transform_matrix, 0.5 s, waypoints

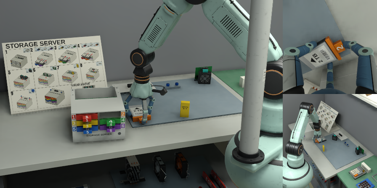R 470 139 28, 0 0 -100, -6 100 0, 78, tips 0 -48 147, 40 23 147, -40 24 146. Base. Camera -543 1053 763, 67 -61 -43, -66 -75 2
matrix: -0.998 -0.063 0.003 0.470 -0.063 0.998 0.003 0.139 -0.003 0.003 -1.000 0.028; gripper: 0.078; thumb: 0.000 -0.048 0.147; index: 0.040 0.023 0.147; middle: -0.040 0.024 0.146
base: 0.000 0.000 0.000

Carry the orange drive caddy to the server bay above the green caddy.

matrix: -0.998 -0.064 0.001 0.467 -0.064 0.998 0.004 0.142 -0.002 0.004 -1.000 0.056; gripper: 0.060; thumb: 0.000 -0.034 0.144; index: 0.023 0.013 0.143; middle: -0.023 0.013 0.143
